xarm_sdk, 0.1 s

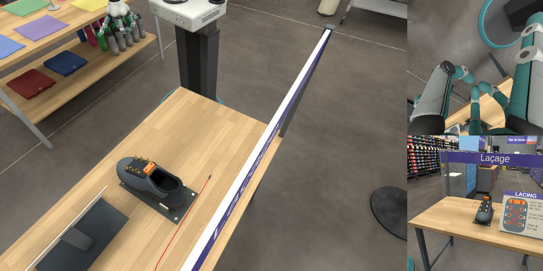R 385 -54 254, 0 0 -100, 0 100 0, 14, tips 0 -16 133, 112 -37 130, 8 12 133, -8 12 133, -112 -37 130. Base. Camera 970 974 849, -46 -39 -80, -65 76 0
arm.set_servo_cartesian([384.8, -53.7, 254.2, -179.9, -0.1, -180.0])
arm.set_gripper_position(73)
arm.move_thumb(0.0, -15.5, 132.6)
arm.move_index(112.4, -36.5, 129.7)
arm.move_middle(8.3, 11.8, 132.7)
arm.move_ring(-8.3, 11.8, 132.7)
arm.move_little(-112.4, -36.5, 129.7)
base.move(0.0, 0.0, 0.0)

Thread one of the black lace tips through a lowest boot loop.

arm.set_servo_cartesian([385.0, -53.4, 254.1, -179.9, 0.0, -180.0])
arm.set_gripper_position(75)
arm.move_index(112.5, -36.7, 129.7)
arm.move_middle(8.2, 12.1, 132.7)
arm.move_ring(-8.2, 12.1, 132.7)
arm.move_little(-112.5, -36.7, 129.7)
base.move(11.7, -10.8, 1.1)
